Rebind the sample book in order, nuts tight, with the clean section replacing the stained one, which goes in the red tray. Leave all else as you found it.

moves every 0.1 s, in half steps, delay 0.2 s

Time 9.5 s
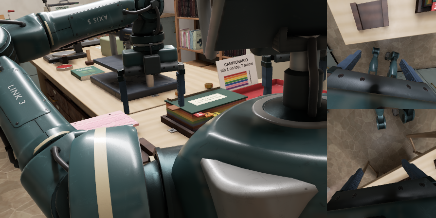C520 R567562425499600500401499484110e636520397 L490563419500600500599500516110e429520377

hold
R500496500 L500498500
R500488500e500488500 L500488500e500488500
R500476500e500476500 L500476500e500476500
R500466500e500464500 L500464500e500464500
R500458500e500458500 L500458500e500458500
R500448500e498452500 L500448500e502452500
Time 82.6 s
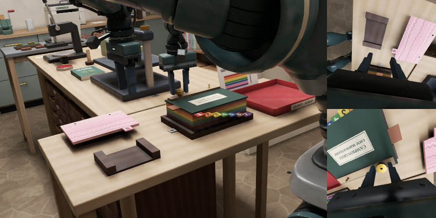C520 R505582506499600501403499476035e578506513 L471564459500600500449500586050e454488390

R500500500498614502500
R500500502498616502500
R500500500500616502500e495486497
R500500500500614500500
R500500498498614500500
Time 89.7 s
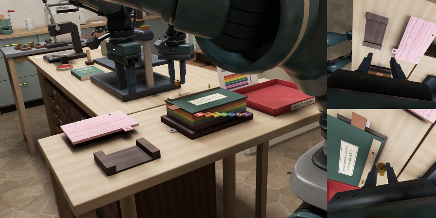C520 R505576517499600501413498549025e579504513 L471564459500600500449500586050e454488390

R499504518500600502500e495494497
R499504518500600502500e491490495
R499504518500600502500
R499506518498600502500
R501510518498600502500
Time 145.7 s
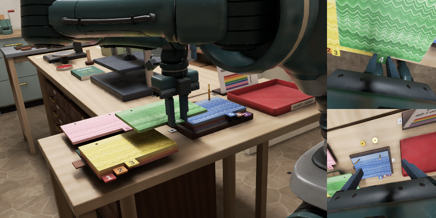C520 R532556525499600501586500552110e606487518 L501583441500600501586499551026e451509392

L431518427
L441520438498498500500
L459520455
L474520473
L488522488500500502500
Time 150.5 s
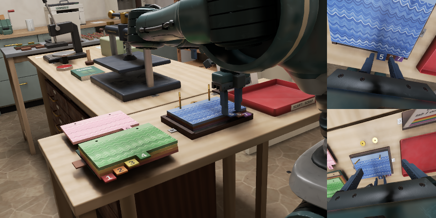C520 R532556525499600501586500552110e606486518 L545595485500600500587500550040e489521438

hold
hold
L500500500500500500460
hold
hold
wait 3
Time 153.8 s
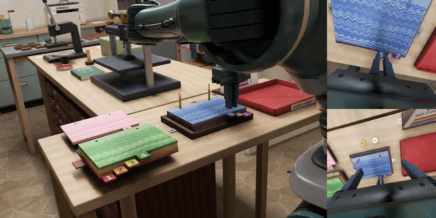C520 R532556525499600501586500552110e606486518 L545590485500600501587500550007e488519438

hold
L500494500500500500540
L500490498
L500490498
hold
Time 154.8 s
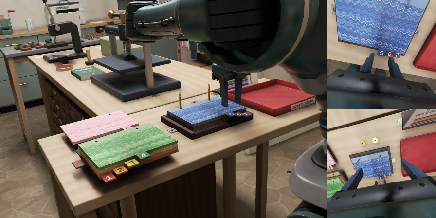C520 R532556525499600501586500552110e606486518 L545588485500600501587500550040e488517438

L500512500498500498500
L500526500
L500536502
L500540502
L500536500
L500526500
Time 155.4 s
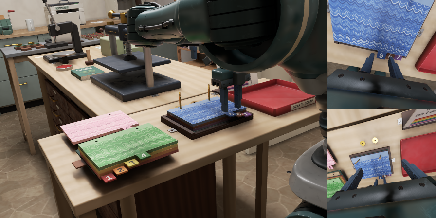C520 R532556525499600501586500552110e606486518 L545593485501600499587500550040e488520438

L500514500
L500506500500502500500
L500500500
L500500500500500500460
hold
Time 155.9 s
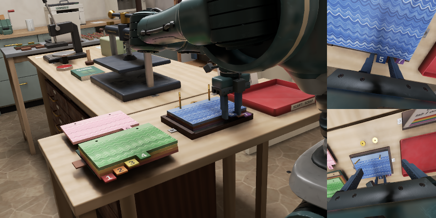C520 R532556525499600501586500552110e606486518 L545598485501600500587499549040e489523438

hold
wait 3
L500498500
L498492500
L498490500
hold
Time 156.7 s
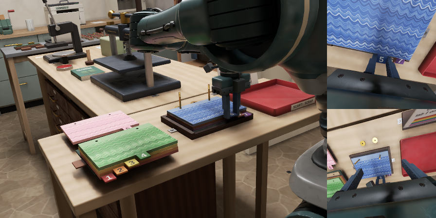C520 R532556525499600501586500552110e606486518 L545598485501600500587499549026e489523438

hold
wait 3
L502496500
L502492500
L500488500
L500486500
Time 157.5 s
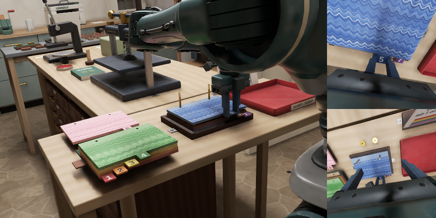C520 R532556525499600501586500552110e606486518 L545596485501600499587499550026e489523438

L500486502
L500486502
L500486500
L498486500502500502500
L498486500
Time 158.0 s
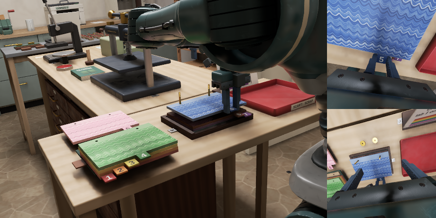C520 R532556525499600501586500552110e606486518 L545593485501600499587499549026e489521438

L500488500
L500488500
L500488500
L500486500
L500486500
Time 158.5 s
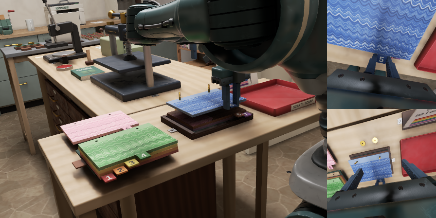C520 R532556525499600501586500552110e606486518 L545590485501600500587499550026e488519438

L500486500
L500488500
L500488500
L500488500
L500486500
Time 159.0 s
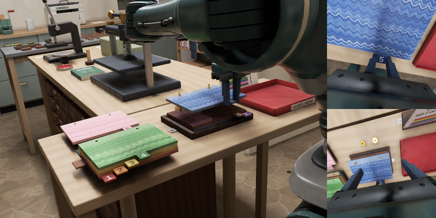C520 R532556525499600501586500552110e606486518 L545587485501600500587499549026e488517438

L500486500
L500486500
L500488502
L500488502
L500486500
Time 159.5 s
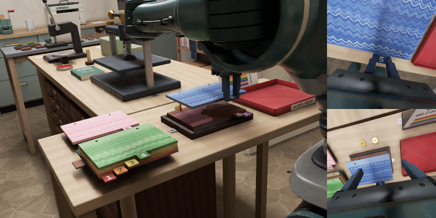C520 R532556525499600501586500552110e606486518 L545584485501600500587499550026e487516438

L500486500
L498488500
L498488500
L500488500
L500490500
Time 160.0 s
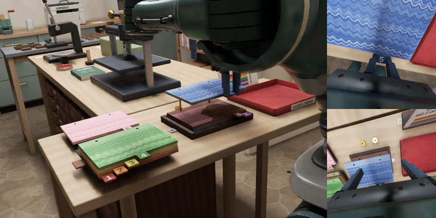C520 R532556525499600501586500552110e606486518 L545581485501600500587499550026e487514438

L500494500
hold
L500498500
hold
L495494497
L488484490
L472482470
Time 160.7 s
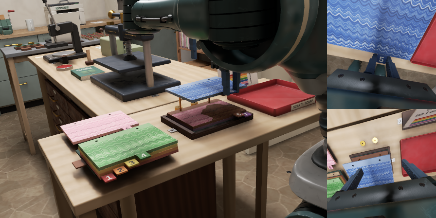C520 R532556525499600501586500552110e606486518 L545579485501600500587499549026e487513438

L450490444
L431502429
L424510422
L424512420
L422512418500498502500
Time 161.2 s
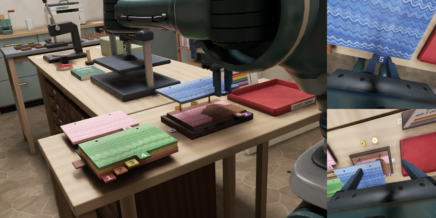C520 R532556525499600501586500552110e606486518 L535577475501600500587499550026e475511430

L424512420
L424512420
L424514420
L424512420
L424512420498498502500
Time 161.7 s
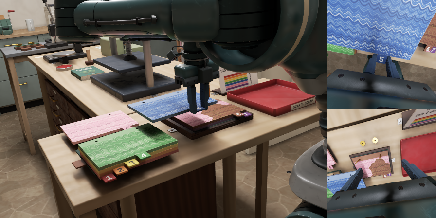C520 R532556525499600501586500552110e606486518 L516580453501600501586499550026e457511407

L422512418
L427514423e482494385
L436516430
L450518446
L467520464
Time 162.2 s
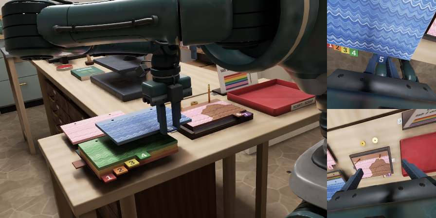C520 R532556525499600501586500552110e606486518 L496584433501600500586499551026e448511377

L481522480
L490524489
L495518497
hold
L498500500
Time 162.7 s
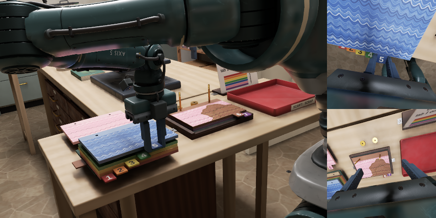C520 R532556525499600501586500552110e606486518 L489590424501600500586499551026e448513364

hold
hold
L500500500500500502500
hold
hold
R502488498 L500500500500500500514
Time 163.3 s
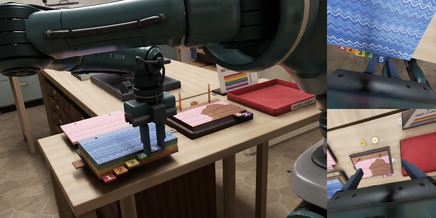C520 R532556525499600501586500552110e606486518 L488591424501600500586499551026e448513363

R505480491500500500460 L500498502
R516496469500500500460 L499486504
R527524446500500500460 L495474511
R531550435500502500460 L487466534
R531562435500502500460 L476466560
R531570435498500500460 L467478579
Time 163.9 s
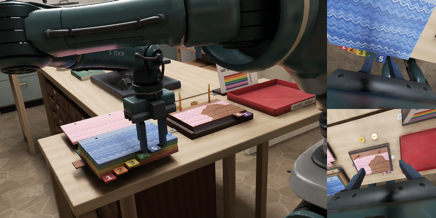C520 R535556519499600501586500552092e609485518 L488588425501600500586499551040e448512364

R532570437498500500466 L462494588e502490568
R531570435 L462502592
R533568435e490518503 L460502592500500500500
R532566437 L460504592
R528562442 L460502592
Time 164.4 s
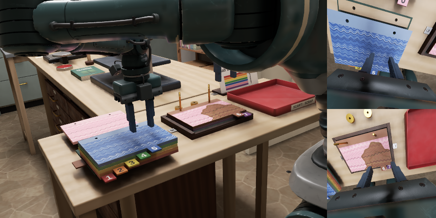C520 R544574502499600501586500551047e611491519 L479584444501600500586500551040e448510379

R520546457 L462502592
R514530472 L464506588
R508514487 L468514573
L476520556
L484524532500500500500
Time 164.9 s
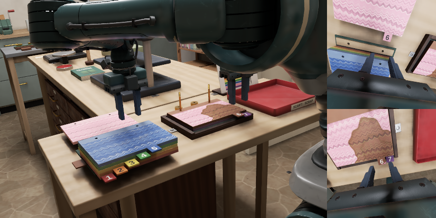C520 R550588489499600501586500551040e608496520 L469585468501600499586500551040e453512397

L492524517
L497516506
hold
hold
hold
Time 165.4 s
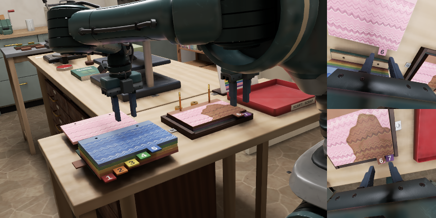C520 R551588489499600501586500551040e608496520 L465590477501600499586500551040e456516405

hold
R498512502e503516504
R498526502500502500500e499534504
R499540504e495536505 L500502500
R499544504e492534503
R498538502e490526501
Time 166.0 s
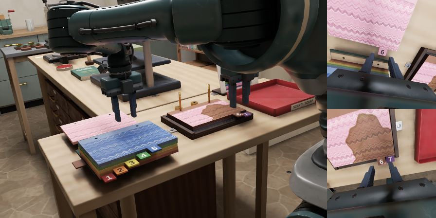C520 R550591489499600501586500550040e608499521 L465590477501600500586500551040e456516405

R500528500e492514501
R500514500e496506501
hold
hold
hold
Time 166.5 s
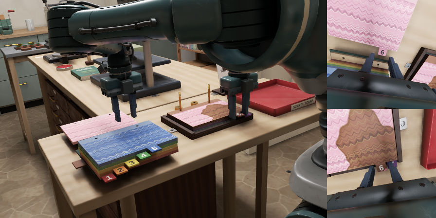C520 R550599490499600501587500550040e606505521 L465590477501600500586500551040e456516405

R500500500500500500460
hold
hold
hold
hold
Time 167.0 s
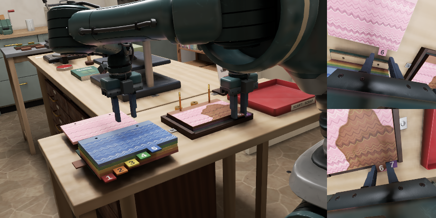C520 R550599490499600501587500550027e606505521 L465590477501600500586500551040e456516405

hold
R500498502
R500494502
hold
R498496500
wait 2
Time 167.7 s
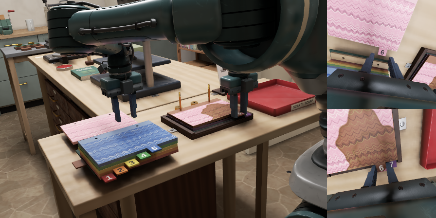C520 R550598490500600501587500550026e606505521 L465590477501600500586500551040e456516405

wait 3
R498496500
R498492500
R498488500
R500486500
R500484502
R500486502
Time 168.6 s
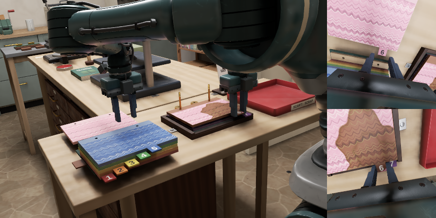C520 R550597490500600501587500550026e606504521 L465590477501600500586500551040e456516405

R498486500502500502500
R498488500
R500488500
R500486500
R500486500
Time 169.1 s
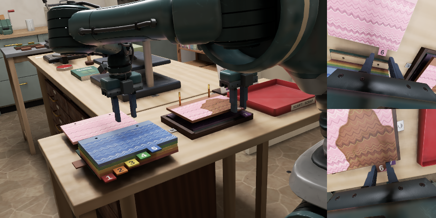C520 R550594490500600502587500550026e607502521 L465590477501600500586500551040e456516405

R498486500500500502500
R500488500
R500488500
R500488500
R500486500
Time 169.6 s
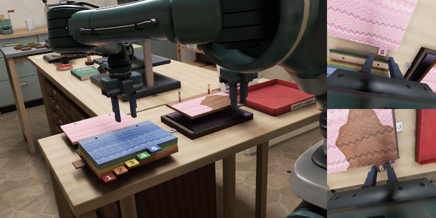C520 R550591490499600501587500550026e608501521 L465590477501600500586500551040e456516405

R500486502
R498486502
R498488500
R498488500
R500488500
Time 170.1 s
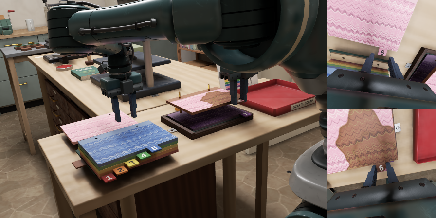C520 R550588490499600501587500550026e610499521 L465590477501600500586500551040e456516405

R500486500
R500486500
R500486500
R500488500
R498488500
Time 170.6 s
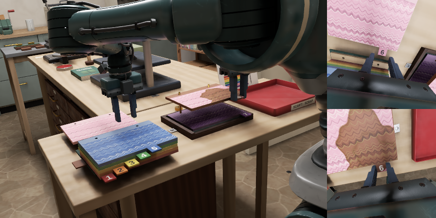C520 R550584490499600501587500550026e611498521 L465590477501600500586500551040e456516405

R498488500
R500486500
R500486500e504486497
R500488500
R498488500
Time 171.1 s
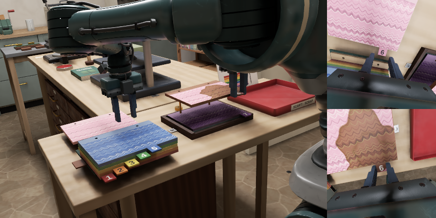C520 R550581490499600501587500550026e611496520 L465590477501600500586500551040e456516405

R500486500
R500488502
hold
hold
hold
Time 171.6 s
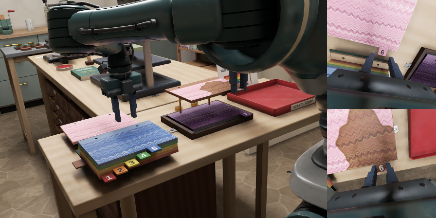C520 R550578490499600501587500550026e612494520 L465590477501600500586500551040e456516405

R509488505
R522480513
R548482528
R573490542
R588498552
R592502554e625540470
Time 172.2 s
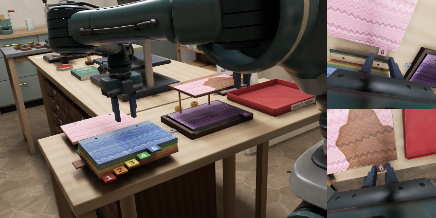C520 R555576493499600501587500550026e620493520 L465590477501600500586500551040e456516405

R594504553e623546458
R595504555e620552447
R595504555502498502500e609548440 Le498494500
R595504555
R595504557
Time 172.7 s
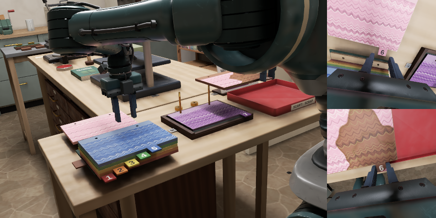C520 R579576507499600501587501550026e652503511 L465590477501600500586500551040e456516405

R595504557
R593504556
R590506554
R577520546
R559538534e516518471
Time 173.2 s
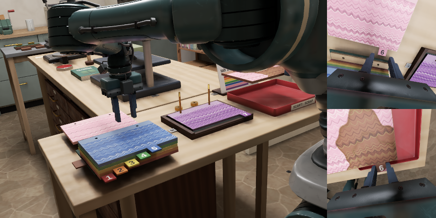C520 R604577522498600501586501551026e674513493 L465590477501600500586500551040e456515405

R533556520e503504494
R511564509500498500500
R502558500
R498542498
R500522500
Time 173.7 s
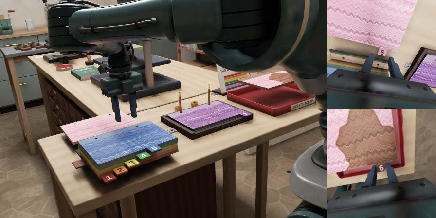C520 R617589530499600501586500551026e677514488 L465590477501600500586500551040e456515405

hold
hold
R498498498
hold
hold
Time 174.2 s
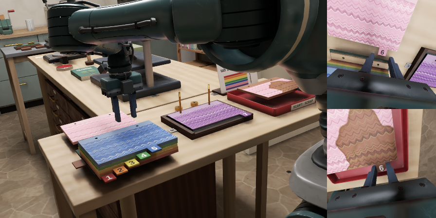C520 R617595530499600501586500551026e676514490 L465590477501600500586500551040e456515405

hold
R500512500
R500526500
R500534500
R500534500
R500528500
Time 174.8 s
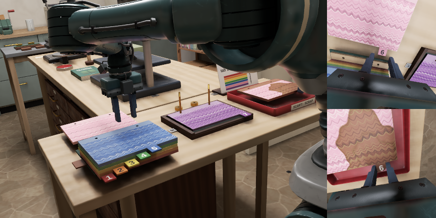C520 R617597529499600501586500552026e675514491 L465590477501600500586500551040e456515405

R500518500
R500508500
hold
hold
R500500500500500500514
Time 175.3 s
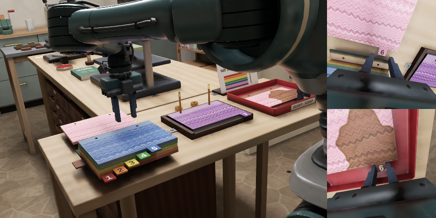C520 R617604529499600501586500552026e673513494 L465590477501600500586500551040e456515405

hold
hold
R500500500
R500498500
R500482500
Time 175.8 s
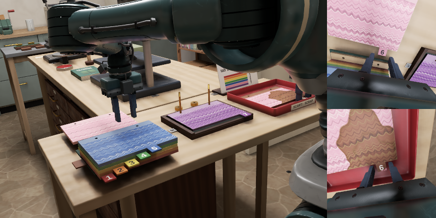C520 R617604530499600501586500551040e673513494 L465590477501600500586500551040e456515405

R498462500500500500540
R488434500500500500540
R473418498500500500540
R441424498500500500540
R413442496500502500540
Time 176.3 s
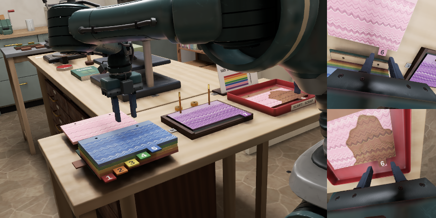C520 R615594529499600501586500551055e675513491 L465590477501600500586500551040e456515405

R396454494500502500540
R396458494500500500532
R394460495500500500500
R394460495
R394460495
